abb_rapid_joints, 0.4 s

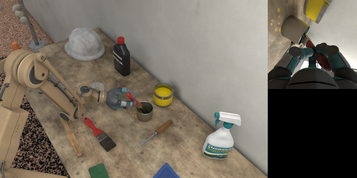R joints 17 50 160 -76 64 84, 537 -354 109, 16 -96 -22, 3 -22 98, 13, tips 0 -9 111, 18 11 118, -18 10 118. Torso joints 145. Camera -186 -485 941, 69 12 -72, 16 -99 0
MoveAbsJ [17.0,50.3,160.3,-76.0,64.1,84.3], vmax, fine, tool0;
g_MoveTo 12.9;
Set_thumb [0.0,-8.5,110.9];
Set_index [18.2,10.5,118.4];
Set_middle [-18.1,10.5,117.9];
Set_torso [145.1];

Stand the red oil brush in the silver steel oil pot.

MoveAbsJ [17.1,50.6,160.7,-76.1,63.9,84.3], vmax, fine, tool0;
g_MoveTo 0.6;
Set_thumb [0.0,-8.5,110.0];
Set_index [-0.4,-0.3,101.8];
Set_middle [-0.6,-0.3,101.7];
